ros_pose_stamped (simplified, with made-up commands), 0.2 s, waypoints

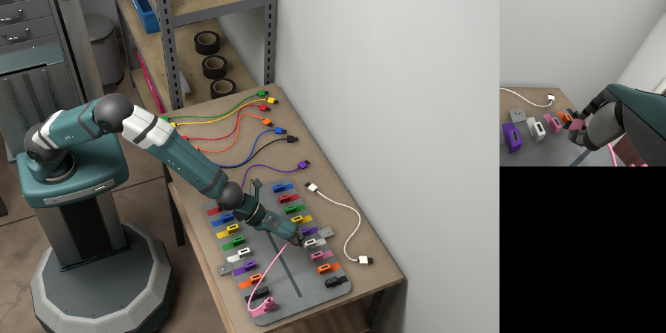R 548 565 108, 9 39 -91, 82 50 30, 11, tips 15 29 124, 15 64 125, 7 45 62. Base. Camera 1297 135 1434, -60 24 -76, 37 93 0
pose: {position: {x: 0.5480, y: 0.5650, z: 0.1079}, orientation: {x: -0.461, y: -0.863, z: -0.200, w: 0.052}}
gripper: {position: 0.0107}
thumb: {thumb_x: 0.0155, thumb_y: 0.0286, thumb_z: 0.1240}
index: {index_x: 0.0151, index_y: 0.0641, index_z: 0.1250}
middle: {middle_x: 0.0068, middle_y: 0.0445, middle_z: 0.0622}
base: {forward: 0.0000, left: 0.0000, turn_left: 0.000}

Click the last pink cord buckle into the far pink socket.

pose: {position: {x: 0.5495, y: 0.5711, z: 0.1133}, orientation: {x: -0.412, y: -0.895, z: -0.173, w: 0.003}}
gripper: {position: 0.0000}
thumb: {thumb_x: 0.0159, thumb_y: 0.0428, thumb_z: 0.1199}
index: {index_x: 0.0174, index_y: 0.0492, index_z: 0.1200}
middle: {middle_x: 0.0068, middle_y: 0.0446, middle_z: 0.0621}
base: {forward: -0.0001, left: 0.0000, turn_left: 0.000}
